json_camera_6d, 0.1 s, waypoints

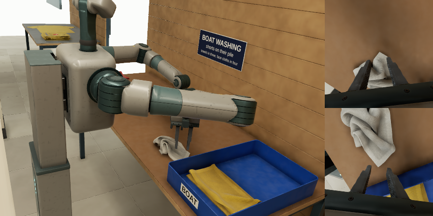R 95 184 1395, -8 92 40, 100 9 -1, 44. L 79 102 1582, -8 92 40, 98 14 -14, 46. Base. Camera 1611, 8 -91 -40
{"right": {"position": [0.095, 0.184, 1.395], "rotation": [0.042, -0.394, 0.918, 0.996, 0.088, -0.008], "gripper": 0.044}, "left": {"position": [0.079, 0.102, 1.582], "rotation": [0.187, -0.377, 0.907, 0.979, 0.143, -0.143], "gripper": 0.046}, "base": [0.000, 0.000, 0.000]}

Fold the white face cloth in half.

{"right": {"position": [0.093, 0.187, 1.396], "rotation": [0.024, -0.395, 0.918, 0.997, 0.082, 0.009], "gripper": 0.044}, "left": {"position": [0.079, 0.106, 1.582], "rotation": [0.177, -0.378, 0.909, 0.981, 0.140, -0.133], "gripper": 0.046}, "base": [0.000, 0.000, 0.000]}
